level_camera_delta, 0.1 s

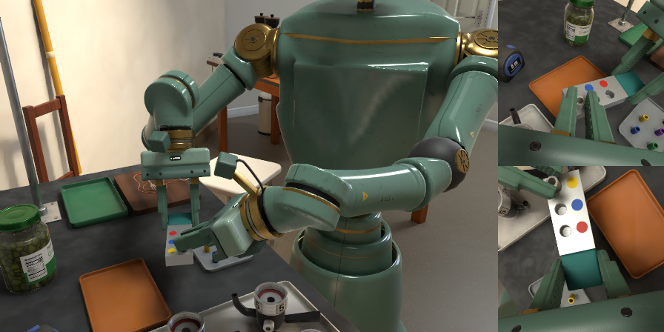R -118 352 597, 5 93 -36, -99 0 -14, 40. L -93 330 507, -81 49 32, 38 3 92, 11. Camera 473, 0 39 92, 100 0 0

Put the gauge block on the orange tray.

R500499500500500500490 L501503499500500500489
